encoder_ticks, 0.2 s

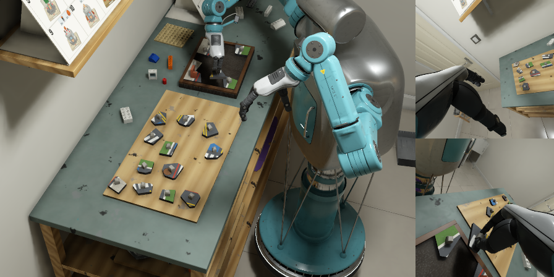R joints 126 88 -126 122 -64 58 125, 364 -303 114, 0 0 -100, 19 98 0, 4, tips 16 33 125, 16 60 125, 7 44 72. L joints 135 61 -63 107 98 -115 48, 388 310 475, 0 0 -100, -100 0 0, 96, tips 15 12 123, 21 -106 124, 4 -106 125. Torso joints 270. Base. Camera 781 1353 1509, -16 -68 -72, -98 21 2
3484,3044,618,3438,1325,2707,3465,4,16,33,125,16,60,125,7,44,72,3589,2740,1328,3262,3162,737,2589,96,15,12,123,21,-106,124,4,-106,125,270,0,0,2048

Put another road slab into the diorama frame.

3470,3127,627,3477,1226,2671,3600,1,15,35,124,16,59,125,6,43,72,3589,2739,1328,3261,3162,737,2589,96,15,12,123,21,-106,124,4,-106,125,270,0,0,2048
